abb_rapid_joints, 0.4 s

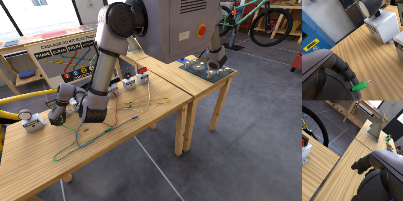R joints -12 26 133 18 -82 18, 399 -330 214, 0 2 -100, 100 0 0, 96, tips 15 -12 123, 26 106 124, 5 106 125, -16 106 122, -40 102 103. L joints -7 32 89 -5 -84 96, 356 576 72, 2 -1 -100, 2 -100 1, 7, tips 15 -38 123, 22 -60 125, 5 -59 124, -12 -43 56, -28 -40 51. Torso joints 619. Base. Camera -454 427 672, 66 -41 -63, -58 -81 -7
T_ROB_R: MoveAbsJ [-12.0,25.8,133.5,17.7,-81.8,18.4], vmax, fine, tool0;
T_ROB_R: g_MoveTo 96.0;
T_ROB_R: Set_thumb [15.1,-12.2,123.0];
T_ROB_R: Set_index [25.9,105.5,124.4];
T_ROB_R: Set_middle [5.0,106.4,125.3];
T_ROB_R: Set_ring [-16.1,106.3,121.7];
T_ROB_R: Set_little [-39.7,102.1,103.2];
T_ROB_L: MoveAbsJ [-7.2,31.9,89.5,-4.8,-83.6,96.0], vmax, fine, tool0;
T_ROB_L: g_MoveTo 6.9;
T_ROB_L: Set_thumb [15.1,-37.5,122.8];
T_ROB_L: Set_index [21.6,-60.1,124.7];
T_ROB_L: Set_middle [5.0,-58.7,124.0];
T_ROB_L: Set_ring [-11.7,-42.5,56.2];
T_ROB_L: Set_little [-27.7,-40.1,51.1];
Set_torso [618.5];
Set_base [0.0,0.0,0.0];

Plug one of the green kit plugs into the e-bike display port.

T_ROB_R: MoveAbsJ [-12.0,25.8,133.5,17.8,-81.8,18.4], vmax, fine, tool0;
T_ROB_R: Set_thumb [15.0,-12.0,123.1];
T_ROB_R: Set_index [25.9,105.4,124.4];
T_ROB_R: Set_middle [5.0,106.3,125.3];
T_ROB_R: Set_ring [-16.1,106.2,121.8];
T_ROB_R: Set_little [-39.7,102.0,103.2];
T_ROB_L: MoveAbsJ [7.1,25.3,71.9,-11.8,-80.0,92.8], vmax, fine, tool0;
T_ROB_L: g_MoveTo 0.0;
T_ROB_L: Set_thumb [15.7,-44.4,120.7];
T_ROB_L: Set_index [20.7,-55.1,123.0];
T_ROB_L: Set_middle [5.0,-55.5,122.5];
T_ROB_L: Set_ring [-11.6,-42.6,56.1];
T_ROB_L: Set_little [-27.5,-40.2,51.0];
